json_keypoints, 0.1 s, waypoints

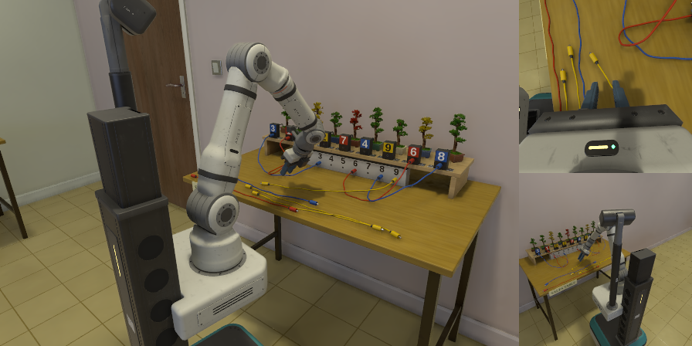R 493 173 80, -2 59 -81, 100 3 0, 26. Base. Camera -370 -766 568, 57 74 -36, 78 -63 -4
{"arm": {"points": [495.5, 102.2, 177.0, 470.0, 172.6, 80.4, 516.0, 174.1, 80.4]}, "base": [0.0, 0.0, 0.000]}

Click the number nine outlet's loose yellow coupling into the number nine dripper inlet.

{"arm": {"points": [474.7, 161.0, 180.4, 432.4, 221.7, 83.2, 476.5, 234.9, 83.1]}, "base": [0.8, 0.0, -0.001]}
